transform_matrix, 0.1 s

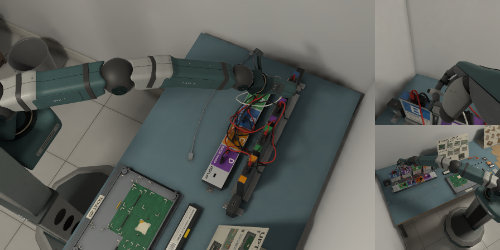R 585 -673 203, 60 -3 -80, -5 -100 0, 2, tips 18 34 106, 19 57 108, 6 45 63. Base. Camera -191 -792 1431, 37 26 -89, 45 -89 -7
matrix: 0.801 -0.051 0.597 0.585 -0.042 -0.999 -0.028 -0.673 0.597 -0.003 -0.802 0.203; gripper: 0.002; thumb: 0.018 0.034 0.106; index: 0.019 0.057 0.108; middle: 0.006 0.045 0.063
base: 0.000 0.000 0.000

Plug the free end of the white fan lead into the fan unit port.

matrix: 0.795 -0.057 0.604 0.581 -0.047 -0.998 -0.032 -0.674 0.604 -0.003 -0.797 0.171; gripper: 0.000; thumb: 0.018 0.043 0.102; index: 0.020 0.048 0.102
